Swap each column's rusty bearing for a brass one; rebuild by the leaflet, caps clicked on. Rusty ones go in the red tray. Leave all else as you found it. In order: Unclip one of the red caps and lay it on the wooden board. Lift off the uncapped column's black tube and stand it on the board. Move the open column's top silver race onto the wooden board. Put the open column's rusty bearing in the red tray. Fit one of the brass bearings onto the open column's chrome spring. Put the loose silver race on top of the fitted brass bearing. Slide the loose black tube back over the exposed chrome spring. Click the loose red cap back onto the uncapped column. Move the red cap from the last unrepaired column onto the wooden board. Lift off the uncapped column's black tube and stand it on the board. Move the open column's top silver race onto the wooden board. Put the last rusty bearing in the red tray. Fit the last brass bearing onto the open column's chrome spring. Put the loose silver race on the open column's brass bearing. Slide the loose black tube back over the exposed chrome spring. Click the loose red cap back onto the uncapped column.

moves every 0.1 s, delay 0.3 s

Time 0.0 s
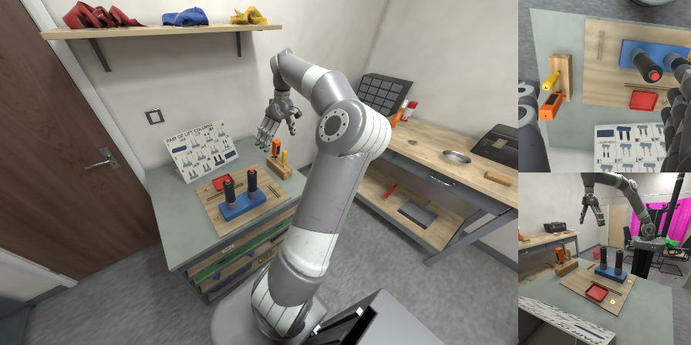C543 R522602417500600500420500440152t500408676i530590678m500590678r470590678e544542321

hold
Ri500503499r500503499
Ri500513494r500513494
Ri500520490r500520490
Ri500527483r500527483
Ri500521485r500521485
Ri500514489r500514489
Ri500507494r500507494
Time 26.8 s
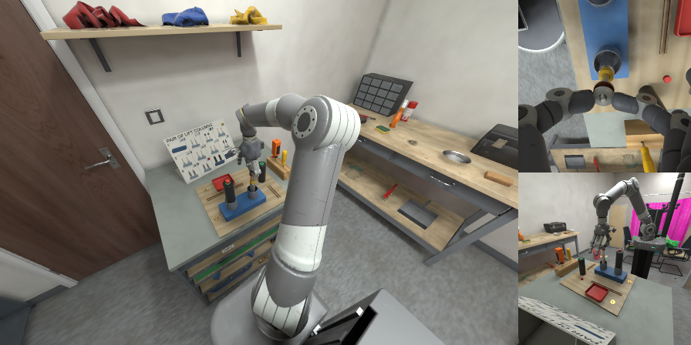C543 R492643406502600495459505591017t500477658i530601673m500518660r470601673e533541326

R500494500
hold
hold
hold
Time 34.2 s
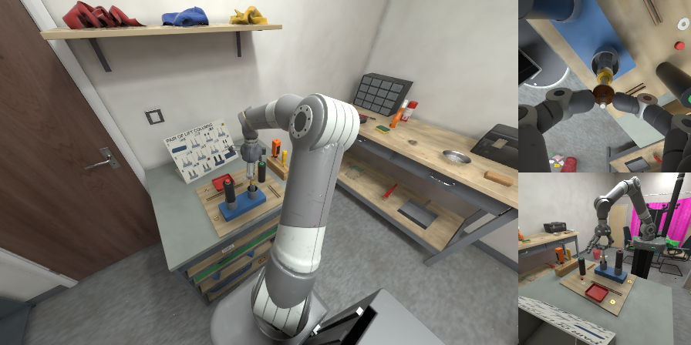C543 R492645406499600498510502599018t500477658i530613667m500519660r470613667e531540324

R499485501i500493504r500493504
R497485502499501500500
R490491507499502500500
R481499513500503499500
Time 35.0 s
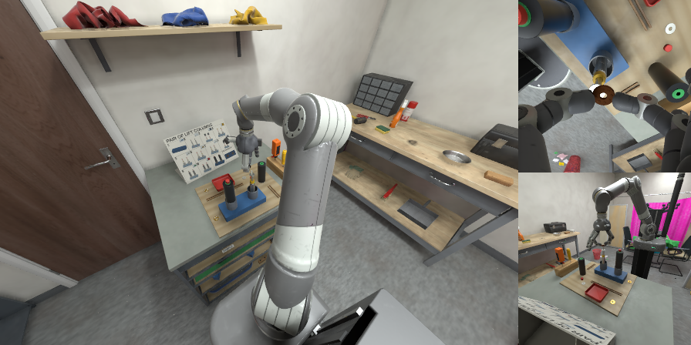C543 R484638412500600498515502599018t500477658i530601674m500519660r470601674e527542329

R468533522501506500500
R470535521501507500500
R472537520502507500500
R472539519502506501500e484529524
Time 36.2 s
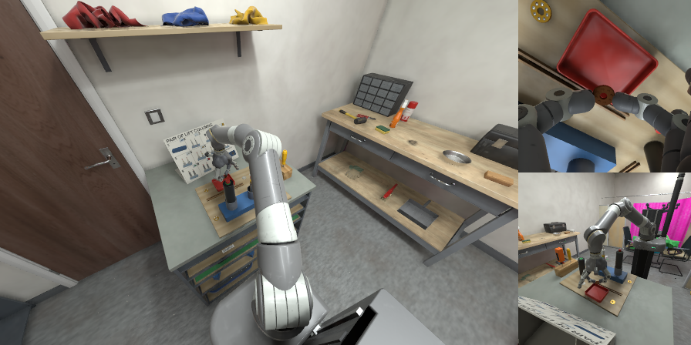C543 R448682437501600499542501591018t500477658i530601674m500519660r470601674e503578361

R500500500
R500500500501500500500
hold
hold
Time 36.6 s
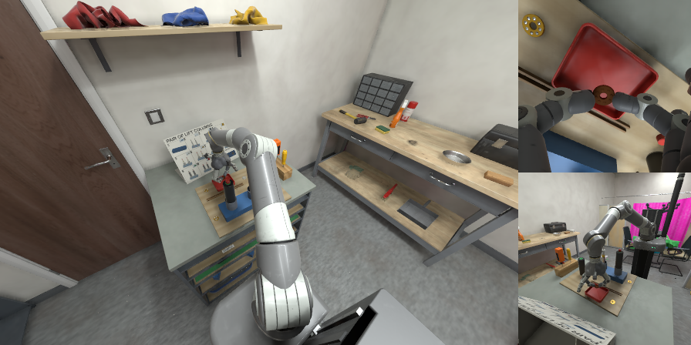C543 R446685439500600499544501590018t500477658i530601674m500519660r470601674e500583363

R501509499501500500500
R502518499503500499500t500502499i500501499m500496498r500501499
R501520499i500504498r500504498
R500515499i500506497m500497499r500506497
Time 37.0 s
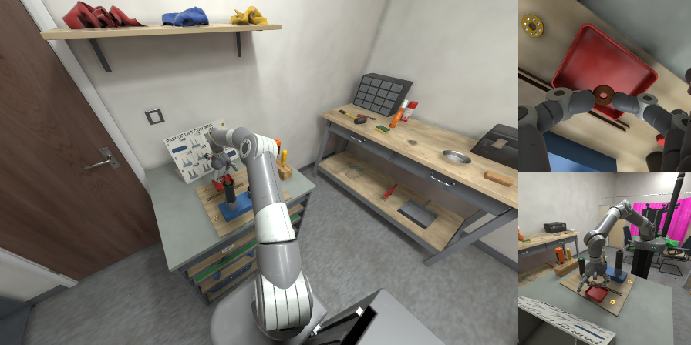C543 R446685439500600500544500590018t500477658i530601674m500519660r470601674e500582363

R500511500i500507496r500507496
R500508500i500506496r500506496
R500505500i500505496r500505496
Ri500504497r500504497
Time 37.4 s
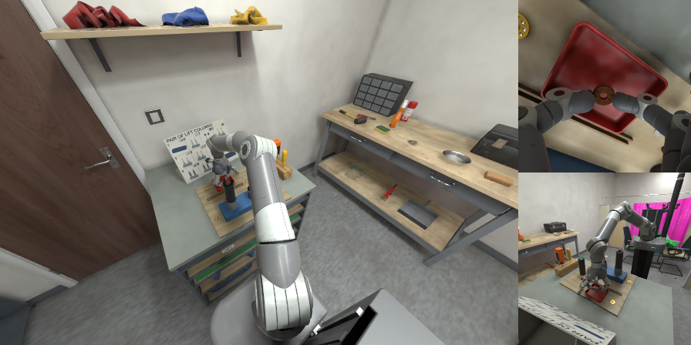C543 R447693438501600503544497590018t500477658i530605671m500519660r470605671e500584364

Rt500501499i500504498r500504498
Ri500503498r500503498
Rm500498499
R500499500t500501500i500499501m500499500r500499501
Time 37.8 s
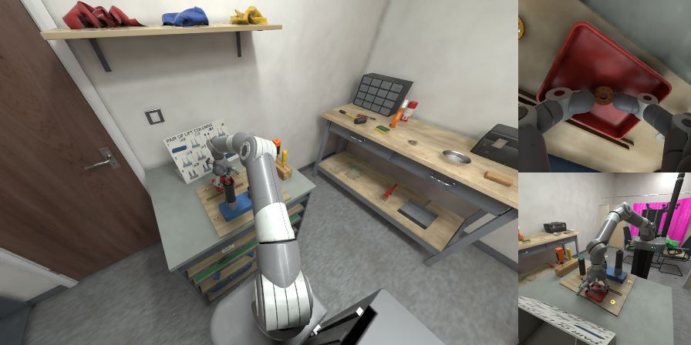C543 R447695439501600503544497590019t500477658i530613666m500519660r470613666e500585364

R500497500t500499500i500498501m500501500r500498501
R500493499t500498500i500498501m500503500r500498501
R500489499t500496500m500504500
R498485499500498499500t500498500i500506496m500504500r500506496
R496483498500496499500i500510493r500510493
R488483494500493500500i500510493r500510493
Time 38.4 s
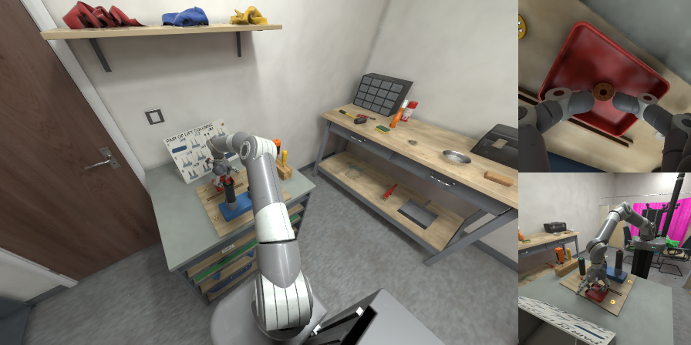C543 R447693438501600503544497590020t500476658i530611667m500520660r470611667e500584364

R481484490499490500500i500507494r500507494e495496497
R473485486499486500500
R468489484499484500500i500502498r500502498
R465497482498484500500i500503497
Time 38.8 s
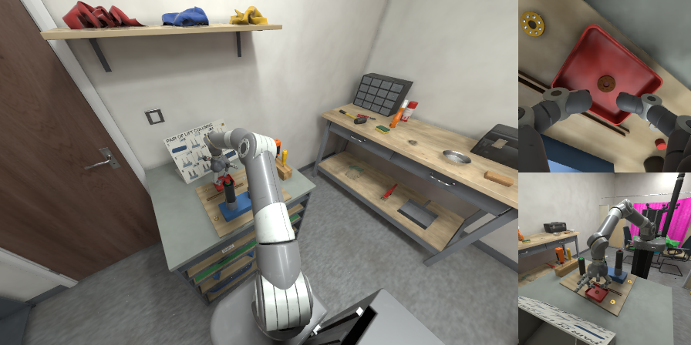C543 R444686437501600503538497593026t500474658i530620661m500523660r470620661e499580362

R466506483498484500500i500503497r500501499
R472515486499485500500i500505496
R478519489500487501500i500503497
R487519493499490501500
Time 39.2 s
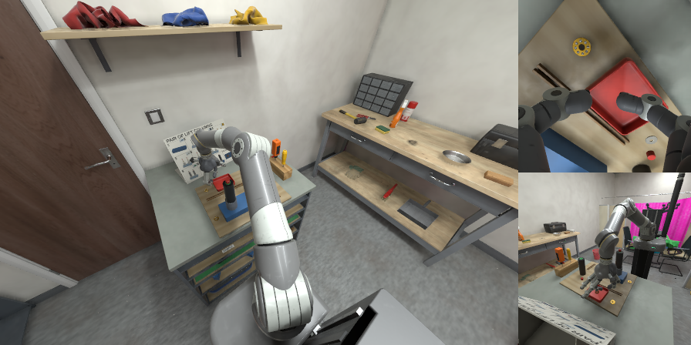C543 R431682430501600501515498599026t500474658i530621661m500523660r470624657e493580361

R494514497499494500500i500505496
R499508499500497500500i500505496
hold
Ri500503497
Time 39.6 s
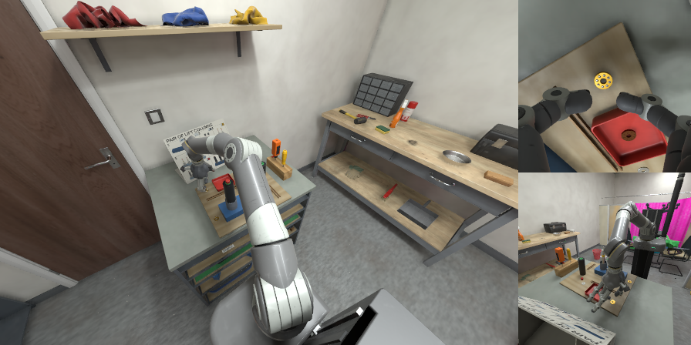C543 R421689425500600500495500600026t500474658i530619662m500523660r470624657e488585361

hold
R500501500
R500508501e503507504
R500515501e502510504
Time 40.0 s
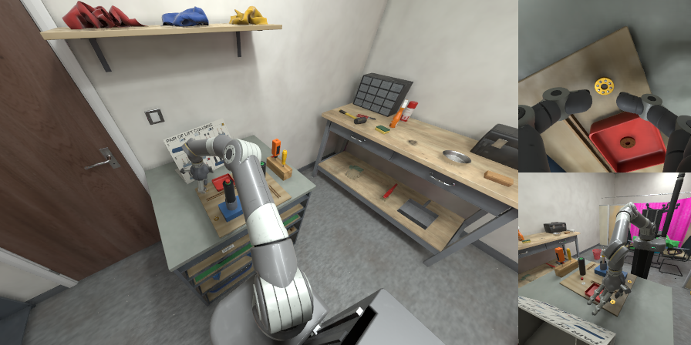C543 R420691425500600500492500600026t500474658i530624658m500523660r470624657e487586362

R501516501
R500511500
hold
R501502500
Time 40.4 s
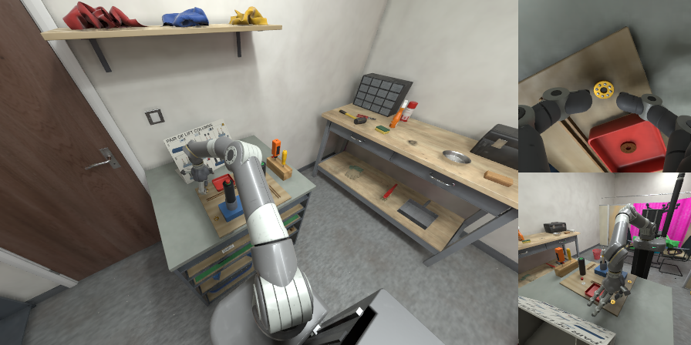C543 R421695425500600500493500600026t500474658i530625657m500523660r470624657e488589363

R500500500
hold
hold
hold
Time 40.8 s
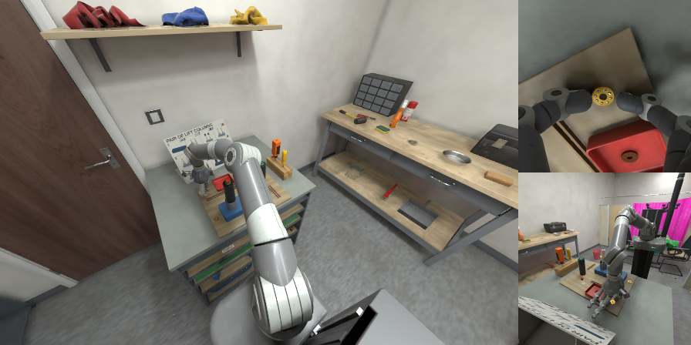C543 R421698425500600500493500600026t500474658i530625657m500523660r470624657e487590363

Rt500505500m500494500
hold
Rt500505500m500494500
Rt500499500m500499500
Rt500501499i500498502m500496498r500498502
Rt500502498i500493506m500494497r500494505
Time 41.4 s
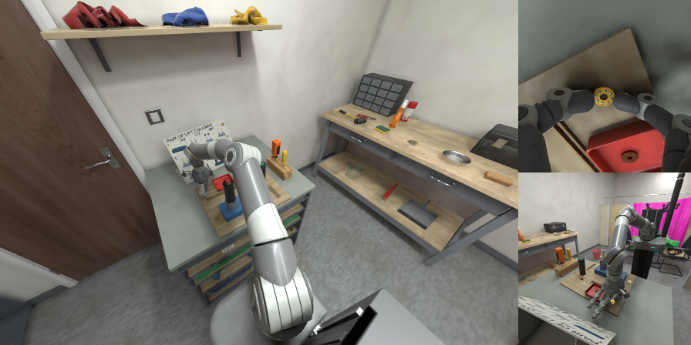C543 R421698425500600500493500600019t500477658i530625657m500519661r470624657e487590363

Ri500493506m500495497r500493506
Rt500503498i500492506m500494497r500492506
R500498500i500492506r500492506
R500493500t500504498i500492506r500492506
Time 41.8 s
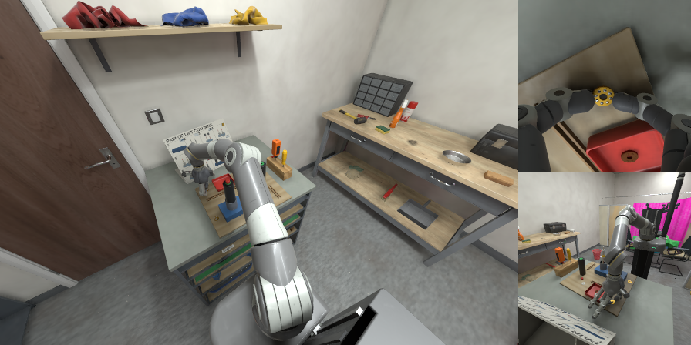C543 R421698425500600500493500600019t500477658i530621660m500519660r470621660e487590363

R502485499i500492505r500492505
R504477499i500492505r500492505
R511469497i500493504r500492505
R521462494i500493504r500493504
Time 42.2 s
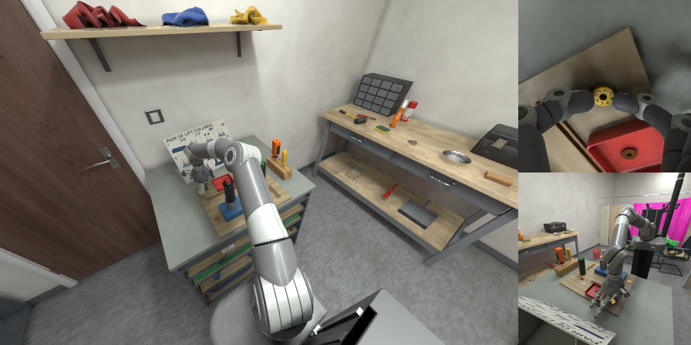C543 R421694425500600500493500600019t500477658i530610668m500519660r470610668e488588363

R529459493e528466489
R532459492e530467487
R534461491e528468485
R534460490
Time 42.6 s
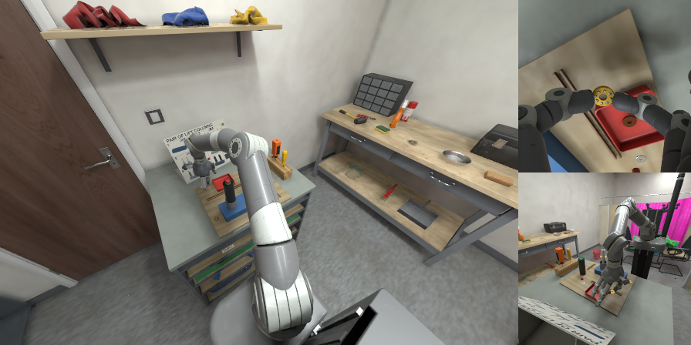C543 R428681423500600501493499600019t500477658i530602673m500519660r470602673e493579360

R535460491
R534461491
R535462491
R536462491
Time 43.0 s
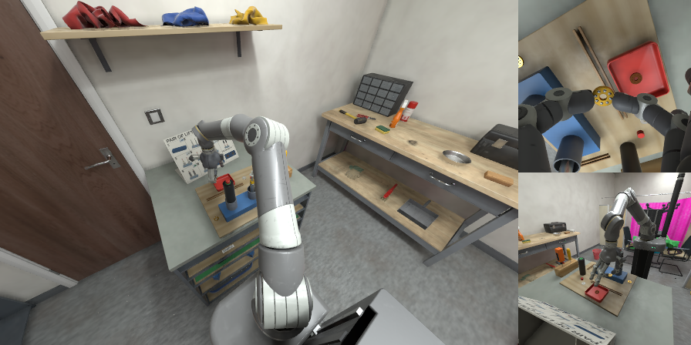C543 R442663419500600501493499600019t500477658i530601674m500519660r470601673e506564353

R537462490e521478476
R538465490e521480475
R541469489
R544473488
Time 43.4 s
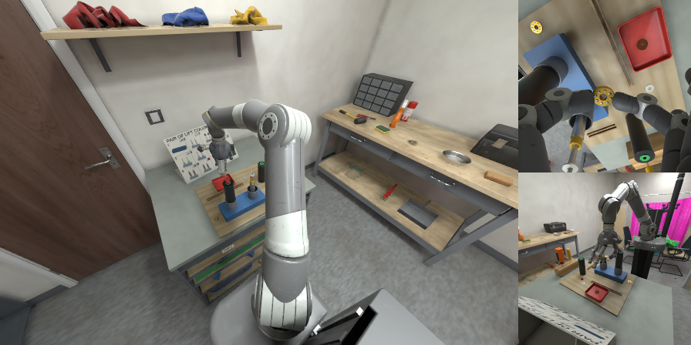C543 R458646416500600501492499600019t500477658i530601674m500519660r470601673e516551342

R545479488
R545487489
R539494491
R528500493
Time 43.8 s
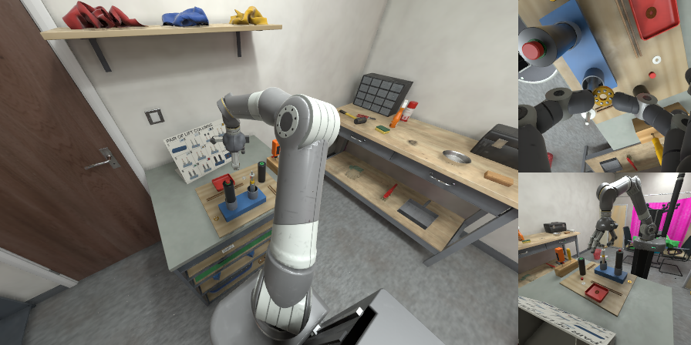C543 R477633410500600501493499600019t500477658i530601674m500519660r470601673e524542329

R515503496
R506502499
hold
hold
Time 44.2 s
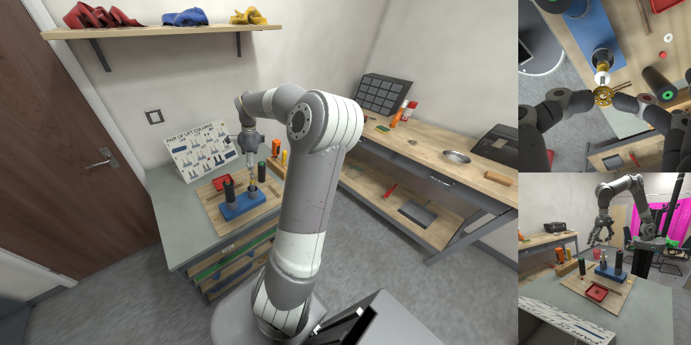C543 R491631407500600500493500600019t500477658i530601674m500519660r470601673e529537319

hold
R500510500
R500519500e506505507
R500520501
R500516501
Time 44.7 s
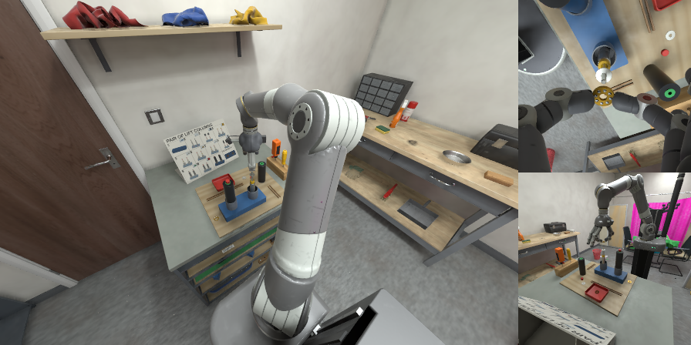C543 R492632406500600500493500600019t500477658i530601674m500519660r470601673e529536319

R499514499
R499513499
R500513500
R500513500
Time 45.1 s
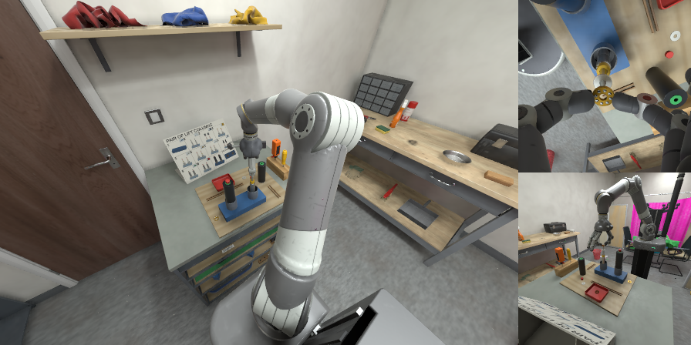C543 R492640407500600500493500600019t500477658i530601674m500519660r470601673e531538322

R500508500
hold
hold
R500499500t500503499m500496499
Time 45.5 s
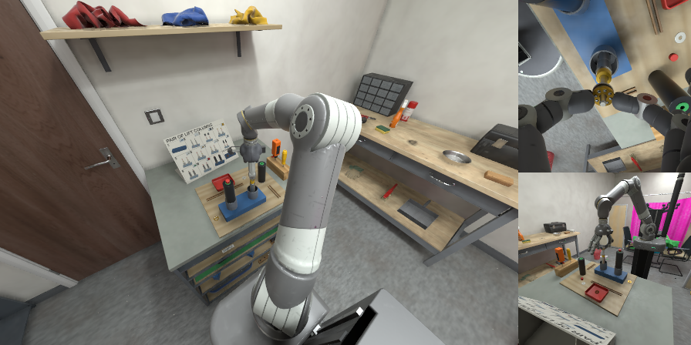C543 R492646406500600500493500600018t500477658i530601674m500519660r470601673e531540324

R500497500t500501500m500499500
R500491500t500499500m500501500
R500486500t500497500m500502500
R498485500t500496500m500504500
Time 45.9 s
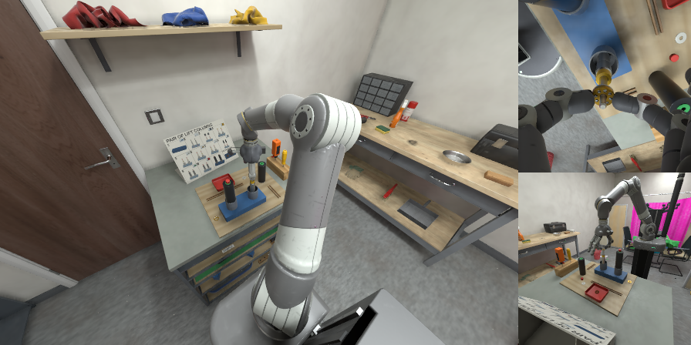C543 R492646407500600500493500600018t500477658i530601674m500519660r470601673e531540324

R493487502500499500500t500498500i500512493m500504500r500512493
R483493508500497500500i500516490r500516490
R474501515500496500500t500501500i500516489r500517488
R472513525500495500500i500513490r500513490e495521534
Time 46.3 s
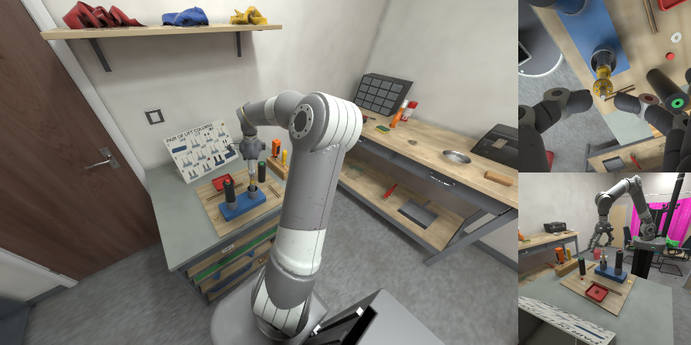C543 R491640407500600500492500600024t500474658i530601673m500521661r470601673e530538322

R474522532500494500500i500509493r500509493
R481529536500494500500
R487532536500494500500i500502498r500502498
R492535536501493500500
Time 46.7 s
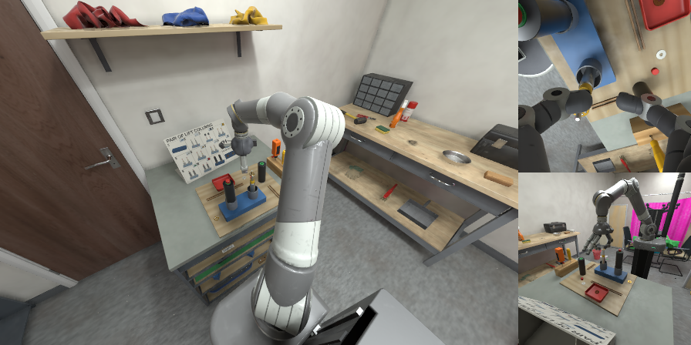C543 R481643415500600500486500599025t500474658i530621660m500523660r470621660e528543331

R496537535501493501500i500501499
R499538534501494501500i500504496
R501539533502494500500i500504496e495537527
R502540531502494500500
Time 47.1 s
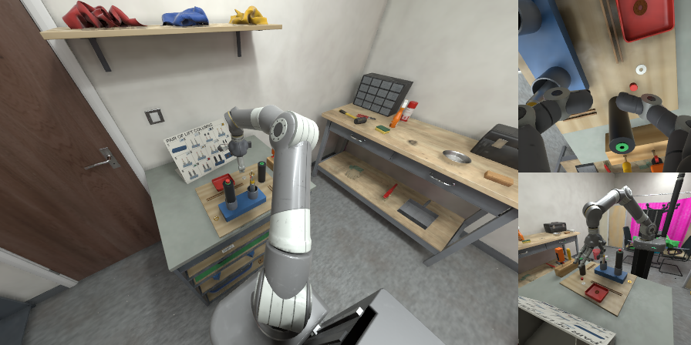C543 R475657431500600499476501597025t500475658i530622660m500523660r470624657e523558348

R503541529502493500500i500504496
R503542524501494500500i500503497
R502540519501495500500
R502531512502496500500
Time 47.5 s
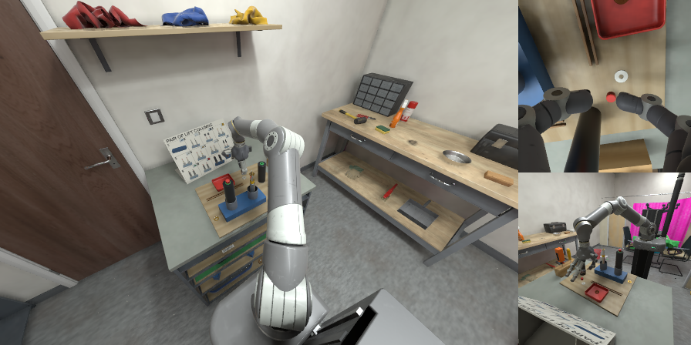C543 R475675445500600499467501594025t500475658i530622660m500523660r470624657e520576361

R502520505502497501500
R502509502i500503497
R501503501
hold
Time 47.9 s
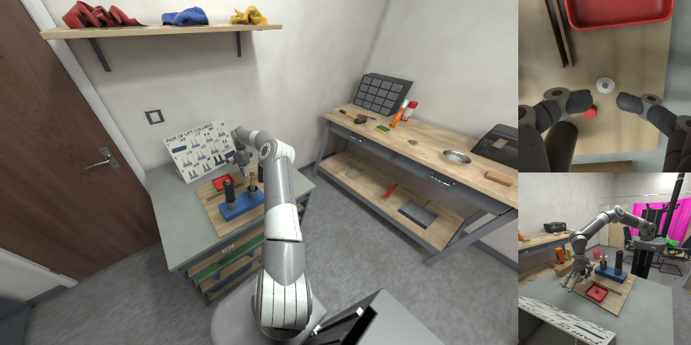C543 R476691452500600499460501592025t500475658i530621660m500523660r470624657e516590367

Ri500503497
hold
Ri500503497
R500504500i500503497
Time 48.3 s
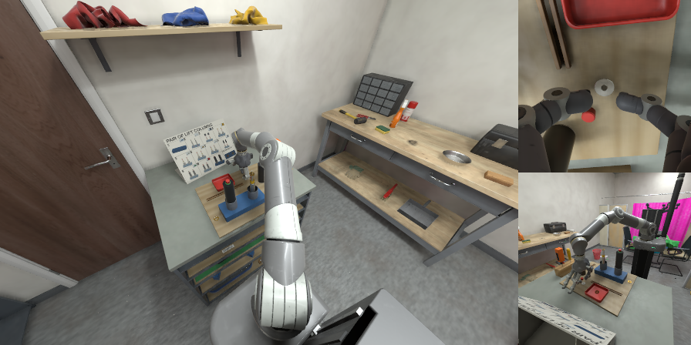C543 R476692452500600500459500591025t500475658i530620661m500523660r470624657e517591368

R500512501i500503497
R500515501i500503497
R500513501i500503497
R500507500
Ri500505496
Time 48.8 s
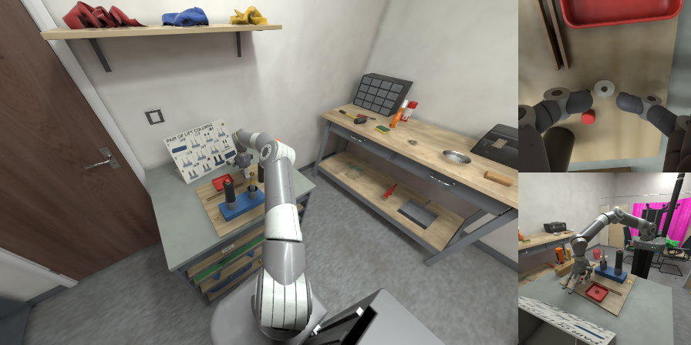C543 R476694453500600500459500591025t500475658i530617663m500523660r470624657e516593368

Ri500506495
R500500500
Ri500505496
Ri500505496
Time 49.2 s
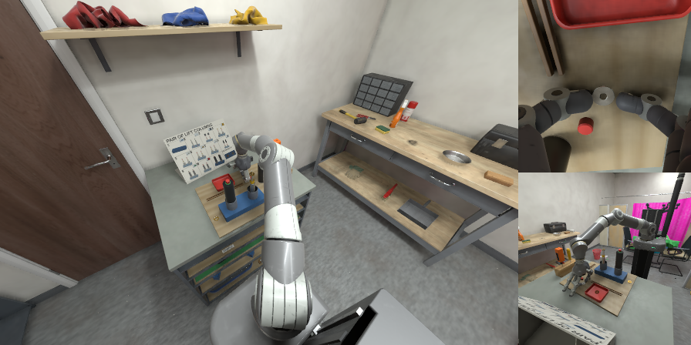C543 R476698453500600500459500591025t500475658i530616665m500523660r470624657e516595369

Rt500505500i500506495m500495500
hold
Rt500505500m500495500
Rt500504500m500496500
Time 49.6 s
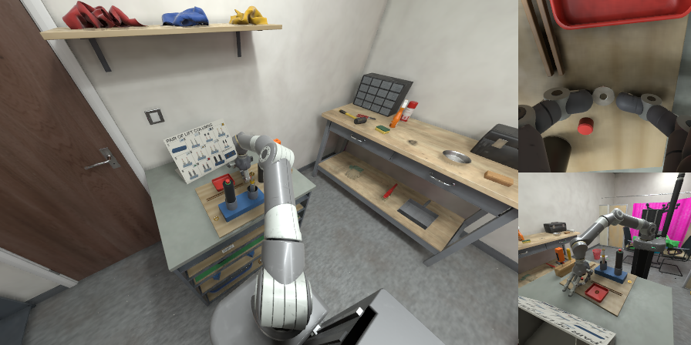C543 R476698453500600500459500591025t500475658i530621660m500523660r470624657e516595369

Rt500499499m500498499
Rt500501498i500497502m500495497r500496504
Ri500494505r500494505
Rt500503499i500493506m500495498r500493506
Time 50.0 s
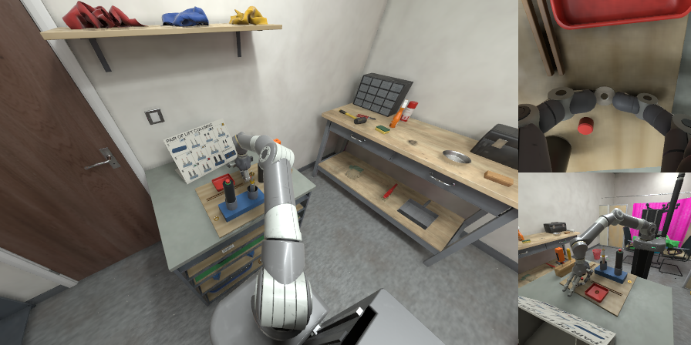C543 R476698453500600500459500591017t500479659i530625657m500519661r470624657e516594369

R500498500i500492506r500492506
R500493500i500492506r500492506
R500486499i500493505r500492506e503493498
R501479498t500503498i500493505r500493505e505490497
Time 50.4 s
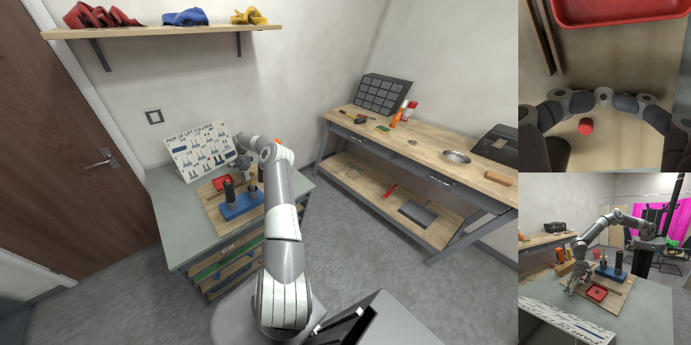C543 R476698453500600500459500591017t500478658i530619662m500518660r470618662e516595369

R502471495
R503461489
R506455483
R507454480
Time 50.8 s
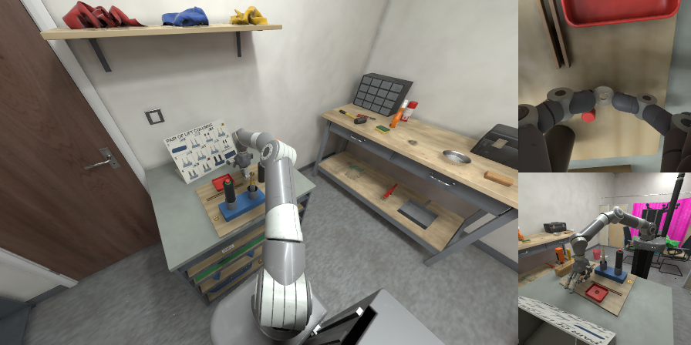C543 R477691452500600500459500591017t500478658i530609669m500518660r470609669e517591368

R507455479
R507456478e511468479
R508456476e512469478
R510458474e510469476
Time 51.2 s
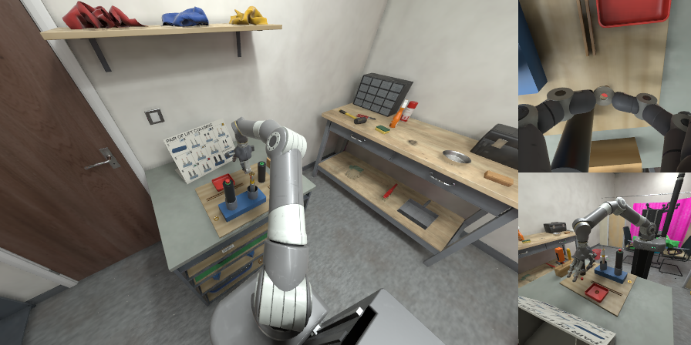C543 R479671445500600501459499591017t500478658i530607670m500518661r470608670e521576361

R509459472e508469473
R509460471e507470471
R511462469e507471469
R512465466e507471466
